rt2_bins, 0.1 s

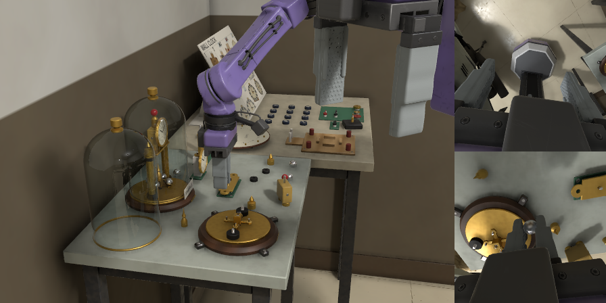R 414 -434 83, 0 0 -100, -63 -77 0, 18. L 530 125 415, 0 0 -100, 0 -100 0, 94. Base. Camera 836 473 551, -40 -84 -37, -90 44 -2

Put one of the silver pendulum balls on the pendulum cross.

0 132 139 126 128 128 128 255 128 128 128 128 128 128 0 128 128 128
